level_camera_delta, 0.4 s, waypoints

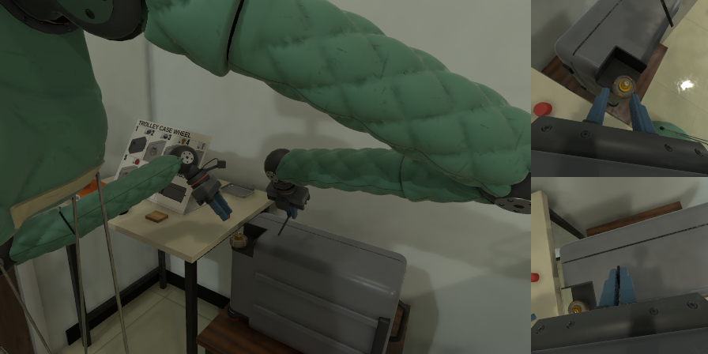R 108 436 874, 24 85 46, 86 2 -51, 4. L -91 469 913, 64 77 -10, -15 0 -99, 34. Base. Camera 559, 2 35 94, 100 -7 0

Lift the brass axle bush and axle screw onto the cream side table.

R537499496514493490496 L546506478501499503500 B500500500
